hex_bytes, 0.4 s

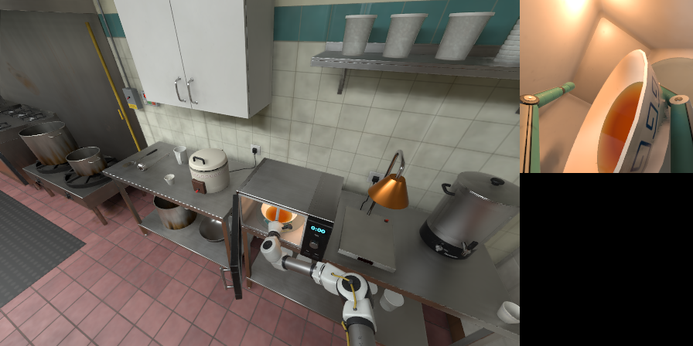R 114 831 799, 23 6 97, -1 100 -6, 139, tips 0 -76 199, 66 38 200, -66 38 199. Base. Head 0 36. Camera 984, 0 59 81, 100 0 0

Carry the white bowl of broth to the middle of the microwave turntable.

7FF817A3D7F48097FD4A080080080080080080080080280D800800800800800
